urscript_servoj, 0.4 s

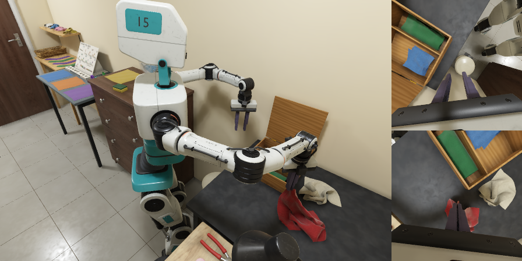R joints 96 48 -104 78 96 -79 -55, 551 -326 134, 4 3 -100, 99 -11 4, 2. L joints 89 23 -84 93 89 -96 -33, 463 72 183, 0 0 -100, -98 22 0, 35. Torso joints 372. Base. Camera 42 -888 883, 14 81 -58, 98 -17 0
servoj([1.6752, 0.8385, -1.8184, 1.3535, 1.6842, -1.3718, -0.9631]) # right
rq_move(251) # right
servoj([1.5520, 0.4045, -1.4668, 1.6311, 1.5592, -1.6715, -0.5684]) # left
rq_move(186) # left
set_torso([0.372])
set_base([0.000, 0.000, 0.0000])

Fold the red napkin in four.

servoj([1.7270, 0.9200, -1.8561, 1.5764, 1.6785, -1.4055, -1.1211]) # right
rq_move(255) # right
servoj([1.5550, 0.4034, -1.4652, 1.6306, 1.5613, -1.6745, -0.5675]) # left
set_torso([0.370])
set_base([0.000, 0.000, -0.0004])
